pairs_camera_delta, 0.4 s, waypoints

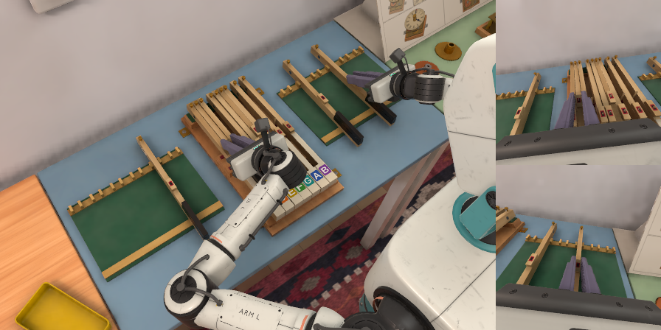R 295 -243 1274, -47 -26 85, 82 -49 30, 13. L -43 -57 1125, -47 -26 85, 81 -50 30, 17. Base. Camera 1870, 0 -53 -85

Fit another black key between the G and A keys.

R: position x=-5 y=-23 z=-44 rotation rx=+0.1 ry=+0.0 rz=+0.0 grip=-13 | L: position x=-1 y=-15 z=-26 rotation rx=+0.1 ry=+0.0 rz=+0.1 | base forward=+0 left=+0 turn_left=+0.0
